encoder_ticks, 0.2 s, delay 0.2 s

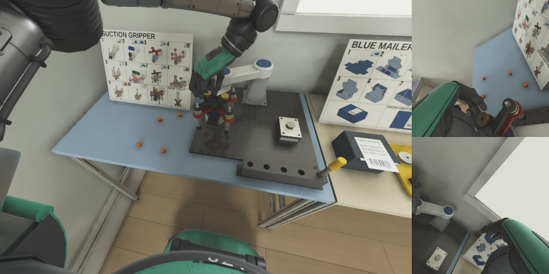R joints 117 45 -53 94 77 -114 42, 478 -213 498, 0 -1 -100, 100 0 0, 96, tips 15 -12 123, 21 106 124, 4 106 125, -13 107 122, -28 104 102. L joints 120 7 -119 69 109 -111 161, 522 92 192, 0 0 -100, 33 -95 0, 28, tips 15 -26 124, 24 -68 125, 7 -69 125, -10 -40 66, -22 -39 59. Torso joints 230. Base. Head 11 45. Camera 139 16 480, 59 14 -80, 19 -98 -3
3378,2556,1445,3117,2929,747,2528,96,15,-12,123,21,106,124,4,106,125,-13,107,122,-28,104,102,3417,2123,696,2833,3290,784,3881,28,15,-26,124,24,-68,125,7,-69,125,-10,-40,66,-22,-39,59,230,0,0,2048,2174,2559

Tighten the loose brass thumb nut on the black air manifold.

3378,2556,1445,3118,2929,747,2528,96,15,-12,123,21,106,124,4,106,125,-13,107,122,-28,104,102,3431,2139,700,2885,3248,807,3816,16,15,-30,124,24,-60,126,7,-62,125,-10,-40,66,-21,-39,59,230,0,0,2048,2174,2559
